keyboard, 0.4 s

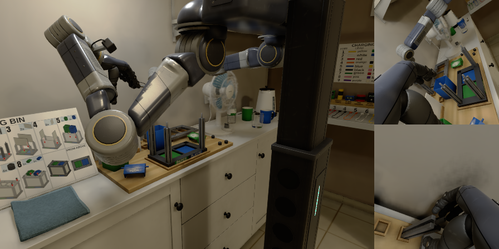R -231 275 1193, 0 100 0, -55 0 83, 42, tips 15 18 124, 21 75 126, 4 76 125, -12 76 121, -27 78 109. L -200 94 729, 14 95 28, -43 31 -84, 96, tips 15 12 123, 21 -106 124, 4 -106 125, -13 -107 122, -28 -104 102. Base. Camera 449, -1 27 96, 100 2 0

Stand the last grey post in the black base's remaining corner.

R> x19 thumb 2 14 0 index 0 -12 1
